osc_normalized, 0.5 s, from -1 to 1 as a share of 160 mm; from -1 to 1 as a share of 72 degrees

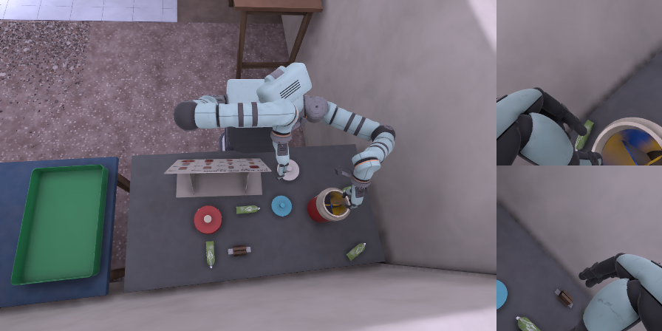R 405 -1 385, 0 0 -100, 100 0 0, 81, tips 13 -10 103, 18 89 104, 3 90 105. L 537 278 274, -1 -1 -100, -100 -10 1, 13, tips 12 -21 105, 13 -57 105, 5 -37 62. Base. Camera 670 -212 1172, -31 12 -94, 8 99 10

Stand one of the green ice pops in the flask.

[0.000, 0.000, 0.000, 0.000, 0.000, 0.000, -1.00, 0.000, 0.000, 0.000, 0.000, 0.000, 0.000, 0.000, 0.000, 0.000, 0.452, 0.474, -0.467, -0.001, -0.001, 0.140, 0.67, 0.000, 0.000, 0.000, 0.000, 0.000, 0.000, 0.000, 0.000, 0.000, 0.000, 0.000, 0.000]
